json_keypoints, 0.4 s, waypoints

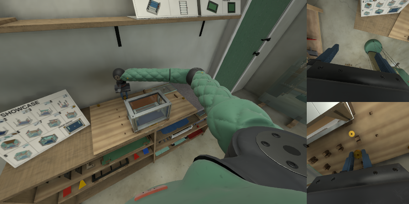R 808 -115 980, 1 0 -100, 20 98 1, 24. L 496 602 1434, 0 0 -100, 0 -100 0, 110. Base. Head -27 43. Camera 135 -33 1537, 64 -33 -69, -45 -89 1
{"right": {"points": [807.1, -115.1, 1099.6, 804.0, -136.1, 979.5, 812.6, -93.3, 979.7]}, "left": {"points": [495.8, 602.2, 1554.1, 495.5, 537.0, 1434.2, 495.5, 667.0, 1433.9]}, "base": [0.0, 0.0, 0.000], "head": [-0.470, 0.756]}

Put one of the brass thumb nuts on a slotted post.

{"right": {"points": [744.8, -107.4, 1175.9, 747.6, -117.2, 1055.9, 742.6, -97.4, 1055.9]}, "left": {"points": [495.8, 602.0, 1554.2, 495.4, 536.8, 1434.3, 495.4, 666.8, 1434.1]}, "head": [-0.467, 0.755]}
